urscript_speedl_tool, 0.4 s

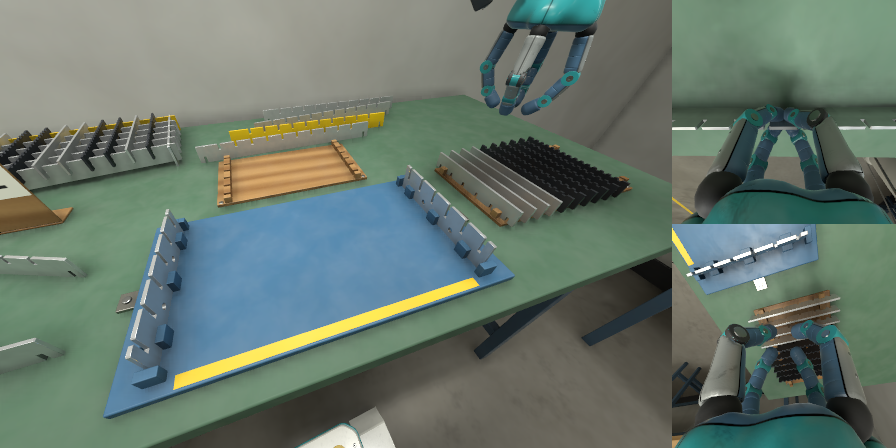R 233 104 341, 1 100 0, 67 -1 74, 26, tips 0 -20 123, 20 0 123, 0 20 123, -20 0 123. L -466 241 19, 0 100 0, 43 0 90, 3, tips 0 8 122, 8 0 123, 0 -9 123, -8 0 122. Base. Head -22 44. Camera 269, 0 69 72, 100 0 0

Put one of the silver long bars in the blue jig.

speedl(in_tool([0.000, 0.000, 0.000, 0.00, 0.00, 0.00]), a=5) # right
rq_move(202) # right
set_thumb([0.000, 0.000, 0.000]) # right
set_index([0.000, 0.000, 0.000]) # right
set_middle([0.000, 0.000, 0.000]) # right
set_ring([0.000, 0.000, 0.000]) # right
speedl(in_tool([-0.010, 0.009, -0.074, 0.00, 0.00, 0.00]), a=5) # left
rq_move(255) # left
set_thumb([0.000, 0.000, 0.000]) # left
set_index([0.000, 0.000, 0.000]) # left
set_middle([0.000, 0.000, 0.000]) # left
set_ring([0.000, 0.000, 0.000]) # left
set_base([0.000, 0.000, 0.000])
set_head([0.00, 0.00])
